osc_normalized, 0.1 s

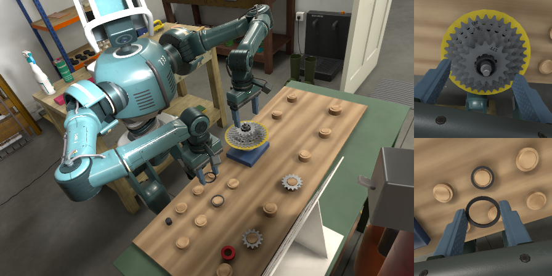R 422 -119 129, 1 1 -100, -15 -99 -1, 42. L 401 125 175, 1 0 -100, -15 -99 0, 80. Base. Camera 868 -501 774, -56 51 -65, 76 62 -17

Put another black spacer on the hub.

[-0.015, 0.142, 0.054, -0.001, 0.007, 0.006, 0.35, 0.055, 0.095, 0.002, 0.000, -0.002, 0.024, -0.45, 0.000, 0.000, 0.000]
